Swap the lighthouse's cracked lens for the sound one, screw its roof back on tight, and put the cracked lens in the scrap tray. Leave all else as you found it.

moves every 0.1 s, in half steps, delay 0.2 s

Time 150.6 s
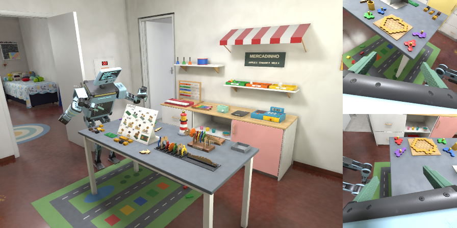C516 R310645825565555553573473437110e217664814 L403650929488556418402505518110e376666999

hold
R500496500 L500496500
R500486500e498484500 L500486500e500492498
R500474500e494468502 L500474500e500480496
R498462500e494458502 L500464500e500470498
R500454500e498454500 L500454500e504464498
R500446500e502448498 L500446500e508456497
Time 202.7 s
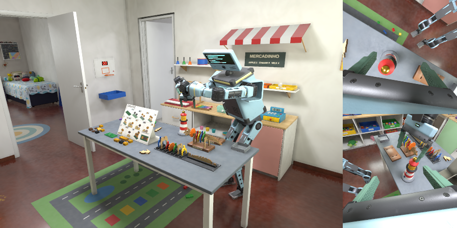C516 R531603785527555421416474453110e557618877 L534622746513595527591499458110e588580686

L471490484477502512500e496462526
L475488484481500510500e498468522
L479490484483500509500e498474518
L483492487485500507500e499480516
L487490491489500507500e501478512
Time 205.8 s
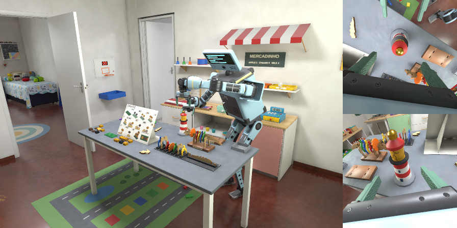C516 R530647760471542414405500533100e581649871 L524618740500600500580500439103e586568694

R476542434 L500500500500598498468
R477540436 L500502502500594498500
R479538444500500498500 L500508502502566500500
R482532453 L500514502502534500500
R487524463 L500518500500524500500
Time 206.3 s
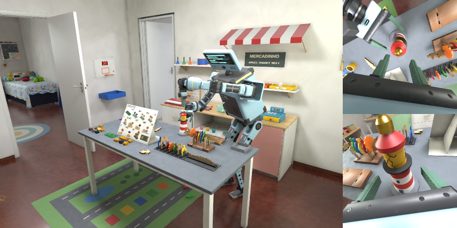C516 R524658743471542414405501532100e578653853 L524618740500600500503500400049e586570694

R492518473500502500460 L500524502500524500500
R495508486500502500460 L500526502500526500500
R500502496500500500460 L500526502500526500500
R500500502500500500469 L500526502500524500500
L500526502500522500500
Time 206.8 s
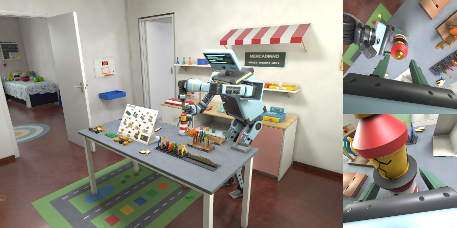C516 R522663735471542414406501533079e578654847 L524624740500600500478500402049e586574693

R498500502 L500524502500518500500
L500524500500516500500
L500522500500514500500
L500520500500512500500
hold
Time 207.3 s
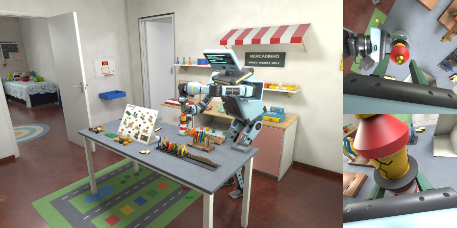C516 R522663735471542414406501533064e578654847 L524631740500600500461500408049e585578693

hold
hold
L498500502
L496500502500500500460
L498500502500500500460
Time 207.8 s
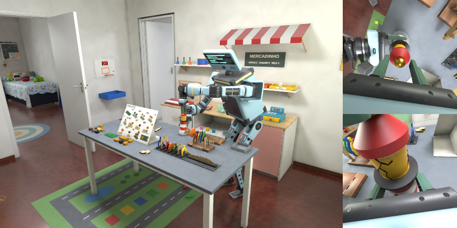C516 R522663735471542414405501533064e578654847 L524633741500600500457500410049e585578693

L500500500500500500460
L500500500500500500472
hold
hold
L500500500500494500500
L500500500500456500500
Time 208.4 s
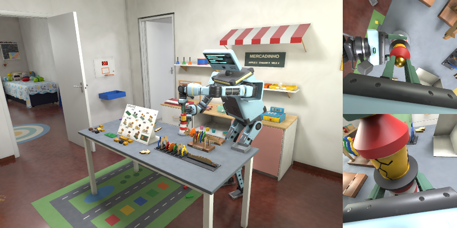C516 R522663735471542414406501533064e578654847 L524633741500600500457500410024e585578693

L500500500500414500500
L500500500500392500500e502488500
L500500500500388502500
L500500500500390502500
L500500500500392500500
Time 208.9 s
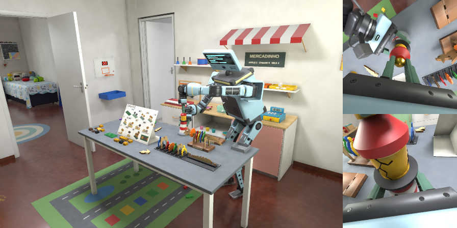C516 R522663735471542414405501533064e578654847 L524633741500600501529501404024e585577693

L498500502500392500500
L498500502500390502500
L498500502500392502500
L498500500500392502500
L498500500500392502500
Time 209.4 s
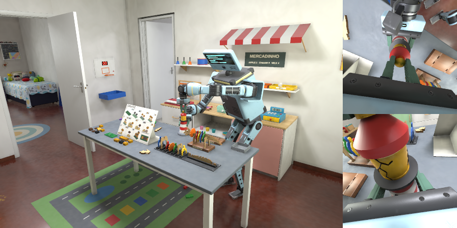C516 R522663735471542414406501533064e578654847 L524633741500600501597500475024e585576694

L498500500500392502500
L498500500500392502500
L498500500500390502500e500484502
L498500500498390502500
L498500500498392502500
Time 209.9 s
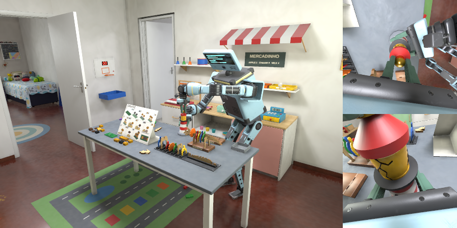C516 R522663735471542414406501533064e578654847 L524633741500600501572499570024e585574694

L498500500498392502500
L498500500498390502500
L498500500498390502500
L498500498500392502500
L498500498500392502500
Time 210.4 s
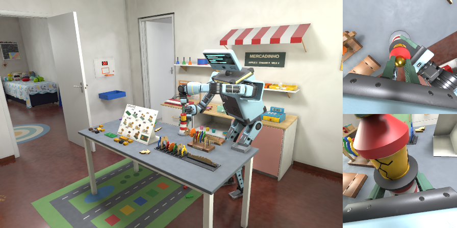C516 R522663735471542414406502533064e578654847 L524633741500600501478499597024e585572695

L498500498498392500500
L498500498498392500500
L498500498500390502500
L498500498500392502500e504482502
L498500498498392500500
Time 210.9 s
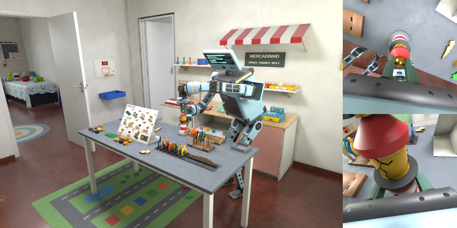C516 R522663735471542414405501533064e577654847 L524633741500600501405500532024e586570695

L498498498498390500500
L500498498500398502510
L500500498500438502500
L500500498498478500500
hold
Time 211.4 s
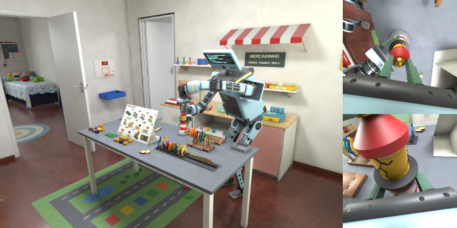C516 R522663735471542414405501533064e578654847 L524633741499600501415500447034e586566696

L500500500500508500500
L500500502500546500500
L500500502500588498500
L500500500500608498500
L500502500500612500500
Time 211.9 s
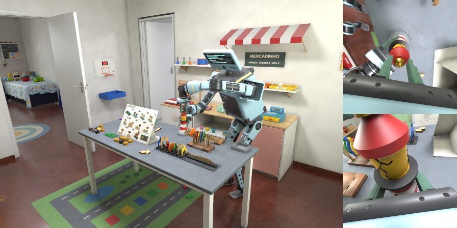C516 R522663735471542414406501533064e578654847 L524633741500600501401500488034e586567696

L500500500500610500500
L500500500500610500500
L498500500500612500500
L500502500500612500500
L500500502500610498500
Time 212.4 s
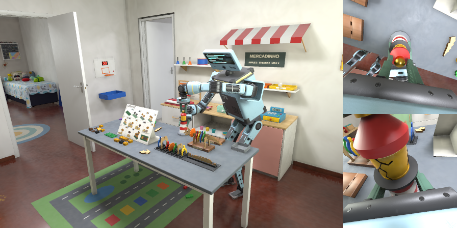C516 R522663735471542414406501533064e578654847 L524633741499600501432499573034e586571694

L500500502498610498500
L500500502500612500500
L500500500500612500500
L500500500500610500500
L498500502500610500500
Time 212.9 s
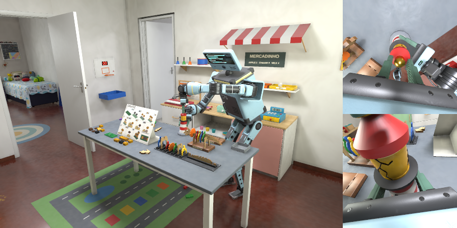C516 R522663735471542414406501533064e578654847 L524633741500600500529500596034e585574694

L498502500500610498500e502500500
L500500500500612498500
L500500500500612500500
L500500500500610500500
L500500500500610498500
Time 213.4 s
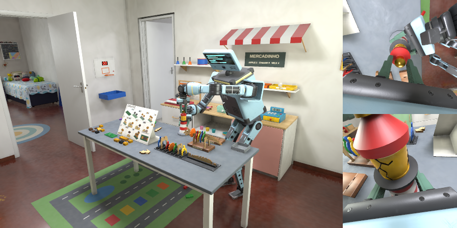C516 R522663735471542414406501533064e578654847 L524633741500600500597500523034e585575694

L500500500500610498500
L500500502500612500500
L500500502500612500500
L500500500500612500500
L500502500500610498500
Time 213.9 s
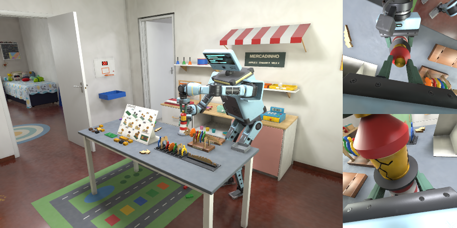C516 R522663735471542414406501533064e578654847 L524633741500600501568501427034e585577694

L500500500500612498500
L498500500500604500500
L498500500500564500500
hold
L500500502500504500500
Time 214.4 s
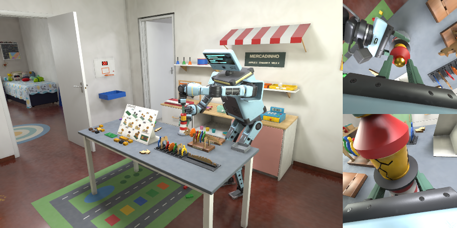C516 R522663735471542414405501533064e578654847 L524633741500600501485501401034e585578693

hold
hold
L500500500500498500466
hold
hold
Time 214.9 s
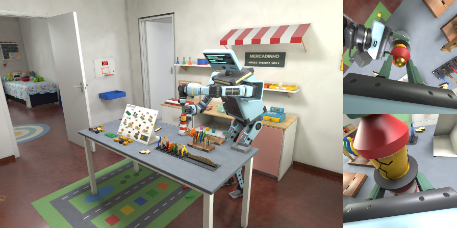C516 R522663735471542414406501533064e578654847 L524633741500600501484501401033e585578693

hold
L500500500500494500500
L500500500500458500500
L500500500500418500500
L500500500500400500500e500488502
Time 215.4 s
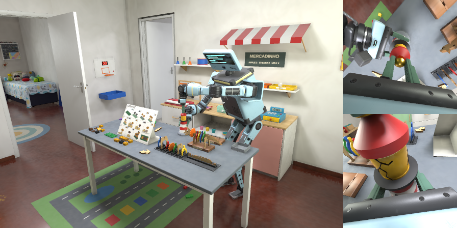C516 R522663735471542414406501533064e578654847 L524633741500600501497501400024e585578693

L500500500500398500500
L500500500500396500500
L500500500500396502500
L500500500500396502500
L500500500500398500500
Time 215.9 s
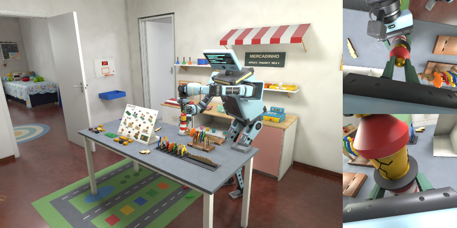C516 R522663735471542414406501533064e578654847 L524633741500600501581501441024e585576693

L498500500500398500500
L498500500500398500500
L498500500500396502500
L498500500498396502500
L498500500500396502500e500486502
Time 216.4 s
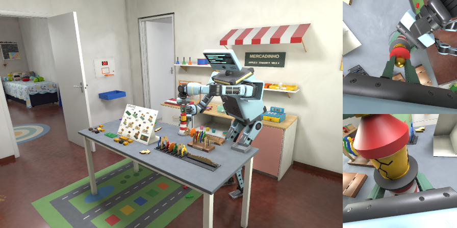C516 R522663735471542414406501533064e578654847 L524633741500600501594500533024e585575694

L498500500500396502500
L498500500500396502500
L498500500498396502500
L498500500498398502500
L498500498500398502500
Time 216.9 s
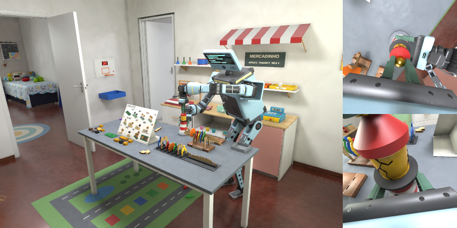C516 R522663735471542414406501533064e578654847 L524633741500600501525499597024e585573694

L498500498500396500500
L498500498498396500500
L498500500498396502500
L500500498500396502500e500484502
L500500498500398500500
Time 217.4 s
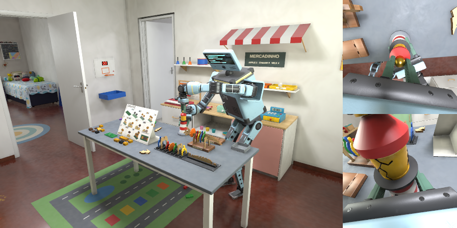C516 R522663735471542414406501533064e578654847 L524633741500600501434499575024e586571695

L498500498500398500500
L498500498500396500500
L498500498498396500500
L500500498498396502500
L500500498500404502510
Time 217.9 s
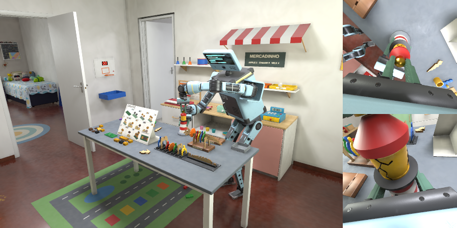C516 R522663735471542414406501533064e577654847 L524633741500600501401500488024e586568696

L498500498500440500500
L500498498500478500500
hold
L500500500500508500500
L500502502500548500500
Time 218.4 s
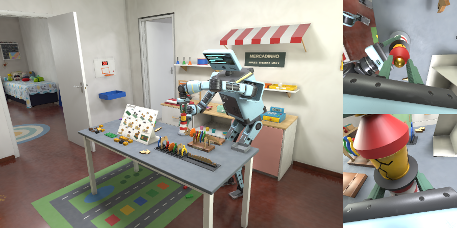C516 R522663735471542414406501533064e577654847 L524632741500600501416500445034e586567696

L500502502498588500500
L500500500498606500500
L500500500500610500500
L500500500500612498500
L500500500500612498500
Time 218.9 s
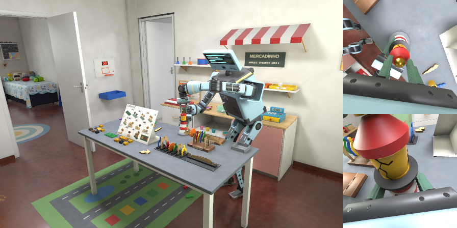C516 R522663735471542414406501533064e577654847 L524632741499600501402499517034e586569695

L498500500500610500500
L500502500500610500500
L500500500500612500500
L500500500500612500500e500504498
L500500502500610498500
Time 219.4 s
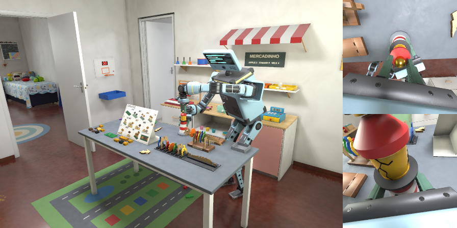C516 R522663735471542414406501533064e578654847 L524632741500600501466499594034e586572694

L500502502500612498500
L500502500500612500500
L500498500500610500500
L500500500500612500500
L500502500500612500500
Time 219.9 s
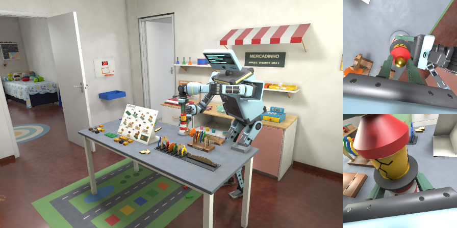C516 R522663735471542414406501533064e578654847 L524632741500600501564500577034e585574694

L500500500500612500500
L500500500500610498500
L500500500500610498500
L498500502500612500500
L500500502500612500500
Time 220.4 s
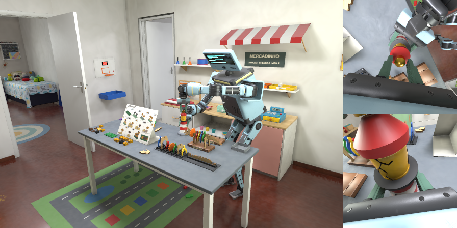C516 R522663735471542414406501533064e578654847 L524633741500600501599500483034e585576694

L500500500500612500500
L500500500500610500500e498500500
L500500500500610498500
L500500500500612498500
L500500500500604500500
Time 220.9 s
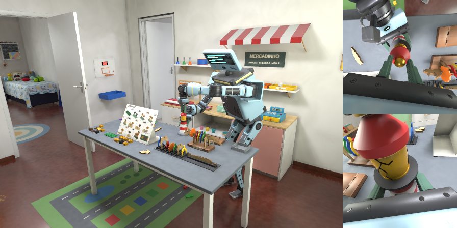C516 R522663735471542414406501533064e578654847 L524632741500600501524501403034e585577693

L500500500500564500500
L500500500500522500500
hold
hold
L500500500500500500466
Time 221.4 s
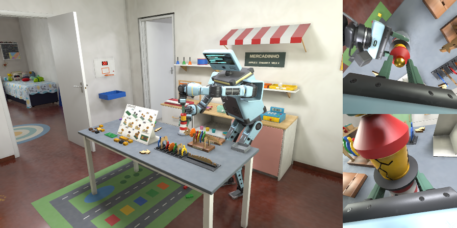C516 R522663735471542414406501533064e578654847 L524632741500600501485501401034e585578693

hold
hold
hold
L498500500500492500500
L498500500500454500500
L500500500500412500500
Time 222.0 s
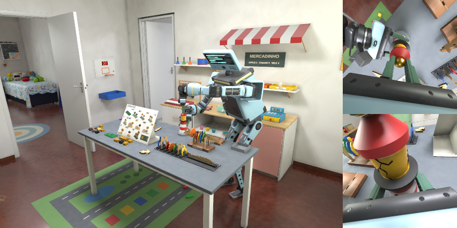C516 R522663735471542414406501533064e577654847 L524633741500600501487501401024e585578693

L500500500500392500500
L498500500500390500500e502486502
L498500500498390502500
L500500500498390502500
L500500500500388500500
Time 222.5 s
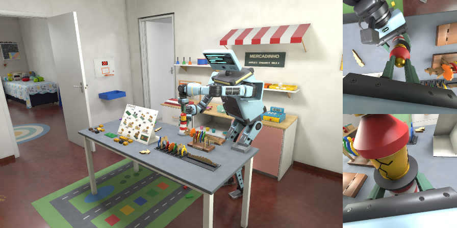C516 R522663735471542414406501533064e577654847 L524632741500600501565501424024e585576694

L500500500500388500500
L500500500500388502500
L500500500500390502500
L500500498500390500500
L500500498500390500500
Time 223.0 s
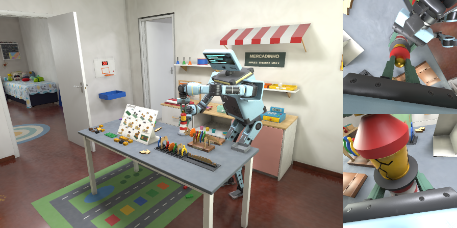C516 R522663735471542414406501533064e578654847 L524632741500600501598500519024e585575694

L500500498500388502500
L500500498500388502500
L500500498500390500500
L500500498498390500500e500484506
L500500498498388500500
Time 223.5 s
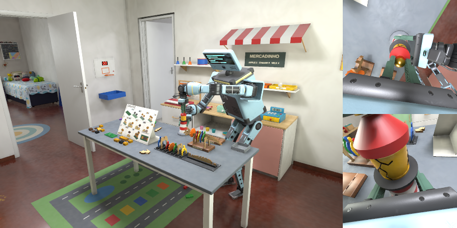C516 R522663735471542414406501533064e578654847 L524632741500600501534499594024e585574694

L500500498500388500500
L500500498500388500500
L500500498498388500500
L500500498498390500500
L500500498500390500500
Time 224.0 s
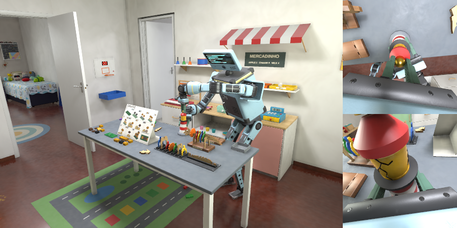C516 R522663735471542414406501533064e578654847 L524632741500600501435499576024e586571695

L500500498500390500500
L498500498498388500500
L498500498498388500500e503482508
L500500498500396502510
L500500498500436502500
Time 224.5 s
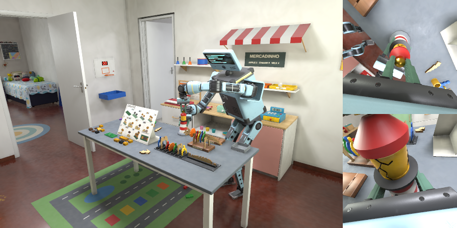C516 R522663735471542414406501533064e578654847 L524632741500600501402500482024e586568696

L498498500500478500500
hold
L500500500500508500500
L500500500500546500500
L500500500500588500500
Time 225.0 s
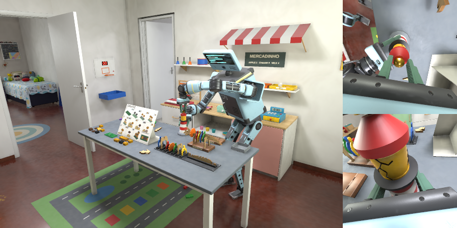C516 R522663735471542414406501533064e577654847 L524632741500600501416500446034e586567696

L500500502500608500500
L500500500498610500500
L500502500498612500500
L500500500500612498500
L500500500500610498500
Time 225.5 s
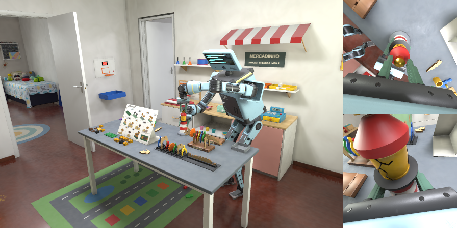C516 R522663735471542414406501533064e577654847 L524632741499600500404499528034e586570695

L500500500500610500500
L500500500500612500500
L500500500500610500500
L500502502500610500500
L500502502500612500500
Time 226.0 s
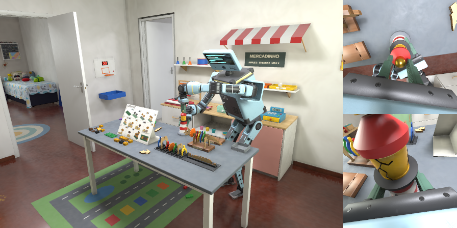C516 R522663735471542414406501533064e577654847 L524632741500600501477499597034e585573694

L500500500500610498500
L500500500500610498500e500500502
L500500502500612500500
L500500500500610500500
L500500500500610500500
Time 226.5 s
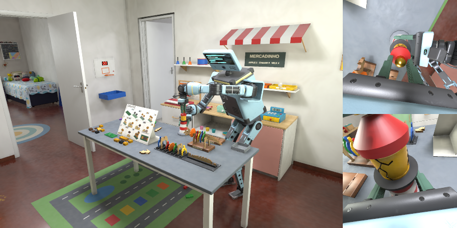C516 R522663735471542414406501533064e578654847 L524632741500600501573500569034e585574694

L500500500500610500500
L500500500500612498500
L500500500500612498500
L500500502500610500500
L500500500500610500500
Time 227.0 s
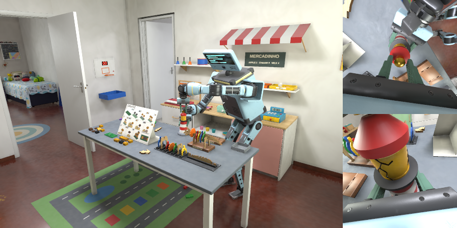C516 R522663735471542414406501533064e578654847 L524632741500600501596500472034e585576694

L500500500500610500500
L500500500500604500500
L500502500500566500500
hold
hold
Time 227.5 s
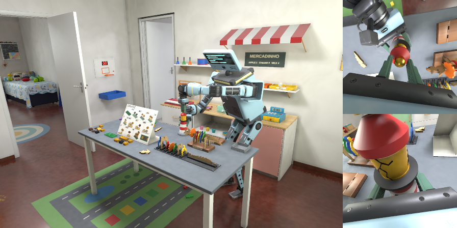C516 R522663735471542414406501533064e578654847 L524632741499600501530501405034e585578693

hold
L500498500500500500466
hold
hold
hold
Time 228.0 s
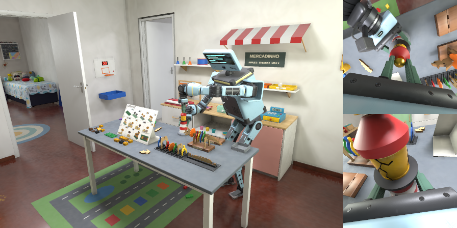C516 R522663735471542414406501533064e578654847 L524632741499600501526501403025e585578693

L500500500500474500500
L500500500500430500500
L500500498500400500500e500488502
L500500498500392500500
L500500500500390500500
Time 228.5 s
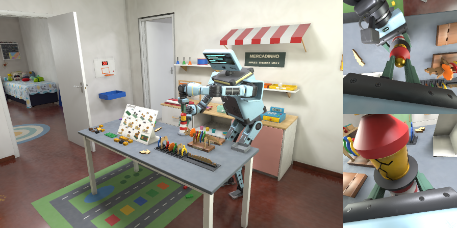C516 R522663735471542414406501533064e578654847 L524632741500600501565501424025e585577693

L500500500500388500500
L500500498500388500500
L500500498500388500500
L500500498500390502500
L500500498500388502500
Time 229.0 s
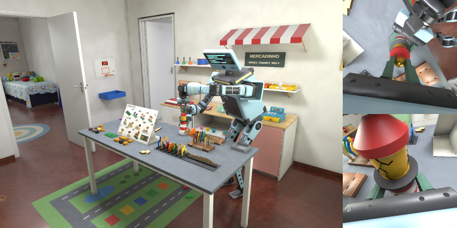C516 R522663735471542414406501533064e578654847 L524632741500600501598500518025e585575694

L500500498500388500500
L500500498498390500500e500488504
L500500498498390500500
L500500498500388500500
L500500498498390502500
